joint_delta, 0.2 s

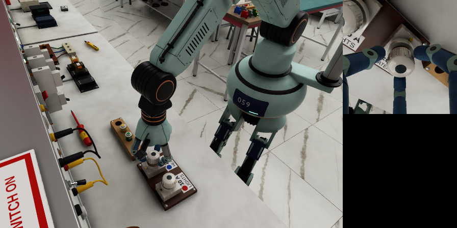R joints 8 42 84 1 47 87, 556 -79 79, 0 0 -100, -10 -99 1, 42, tips 0 -29 146, 25 14 147, -25 14 147. Torso joints 278. Base. Camera 856 199 607, -60 -45 -67, -64 77 5

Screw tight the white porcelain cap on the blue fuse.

R501500500501501228501t500500500i499500500m500500500
